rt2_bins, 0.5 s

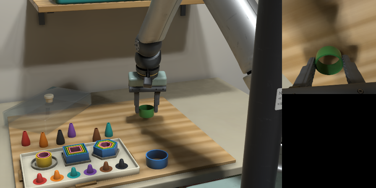R 579 93 56, 20 -5 -98, 26 96 0, 48. Base. Camera -519 507 537, 88 -32 -35, -34 -94 0

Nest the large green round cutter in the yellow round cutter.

0 91 203 153 128 128 128 155 128 128 128
